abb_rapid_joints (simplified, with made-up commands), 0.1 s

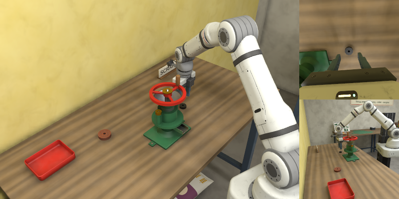R joints 94 42 88 0 50 -24, 15 -598 885, 0 1 -100, -94 -34 0, 55. Torso joints 481. Base. Camera 644 321 1709, -35 -72 -60, -88 46 -3
MoveAbsJ [94.3,42.4,88.4,-0.1,49.8,-24.0], v10, fine, tool0;
g_MoveTo 54.5;
Set_torso [481.1];
Set_base [0.0,0.0,0.0];

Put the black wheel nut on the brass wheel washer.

MoveAbsJ [94.2,43.0,88.5,-0.1,49.1,-23.9], v30, fine, tool0;
Set_base [0.1,0.0,0.0];
